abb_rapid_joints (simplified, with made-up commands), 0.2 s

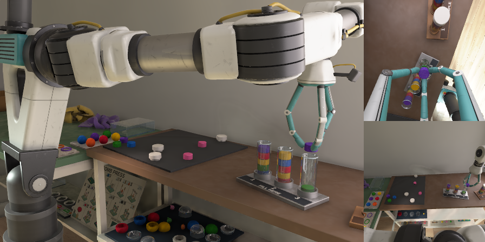R joints 108 75 -93 88 -88 99 23, 516 -464 141, 0 0 -100, -98 19 0, 27, tips 0 -21 199, 16 10 199, -17 10 199. Torso joints 269. Base. Camera -293 -916 388, 64 73 -21, 75 -66 0
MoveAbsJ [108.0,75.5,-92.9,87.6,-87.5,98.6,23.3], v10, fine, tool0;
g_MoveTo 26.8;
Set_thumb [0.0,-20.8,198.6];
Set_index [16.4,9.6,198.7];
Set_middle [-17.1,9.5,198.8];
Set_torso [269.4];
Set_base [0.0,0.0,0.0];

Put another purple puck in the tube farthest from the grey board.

MoveAbsJ [109.3,75.5,-94.6,87.8,-87.3,98.1,23.5], v40, fine, tool0;
g_MoveTo 11.9;
Set_thumb [0.0,-17.0,197.6];
Set_index [11.1,6.8,196.9];
Set_middle [-11.9,6.7,197.0];
Set_base [0.1,-0.2,0.0];
